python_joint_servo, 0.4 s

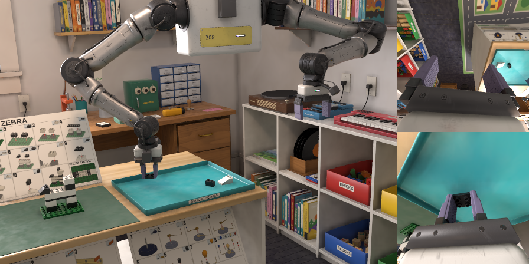R joints -14 62 -48 116 28 -59 75, 179 -347 835, 0 0 -100, 35 94 0, 31. L joints 67 48 -95 121 65 -80 76, 393 192 1039, 0 0 -100, 0 -100 0, 94. Torso joints 537. Base. Camera 1779 -664 1379, -93 29 -24, 31 95 -4
right.servo_j([-0.239, 1.084, -0.834, 2.023, 0.484, -1.030, 1.313])
right.gripper.move(0.031)
left.servo_j([1.162, 0.844, -1.655, 2.118, 1.130, -1.389, 1.327])
left.gripper.move(0.094)
torso.move(0.537)
base.move(0.000, 0.000, 0.000)

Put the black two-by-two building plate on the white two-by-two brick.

right.servo_j([-0.305, 1.294, -0.698, 2.018, 0.710, -0.896, 1.484])
right.gripper.move(0.000)
